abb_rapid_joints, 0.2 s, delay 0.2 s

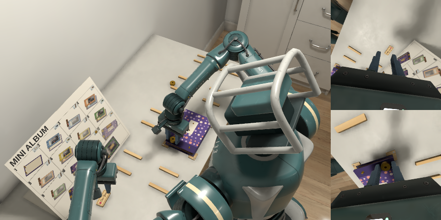R joints 103 18 -113 109 -85 68 167, 375 -28 42, 0 1 -100, 98 20 0, 31. L joints 117 81 -100 126 -76 101 0, 329 332 183, -1 0 -100, 73 68 0, 30. Torso joints 328. Base. Camera -154 524 1149, 46 -44 -77, -70 -71 0
T_ROB_R: MoveAbsJ [102.5,17.9,-113.2,109.4,-84.6,67.7,166.7], vmax, fine, tool0;
T_ROB_R: g_MoveTo 31.2;
T_ROB_L: MoveAbsJ [116.6,80.6,-99.7,126.3,-76.4,101.1,-0.2], vmax, fine, tool0;
T_ROB_L: g_MoveTo 29.8;
Set_torso [328.0];
Set_base [0.0,0.0,0.0];

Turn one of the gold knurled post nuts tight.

T_ROB_R: MoveAbsJ [101.3,18.3,-111.9,109.3,-85.3,69.1,137.3], vmax, fine, tool0;
Set_base [0.0,-0.1,0.0];
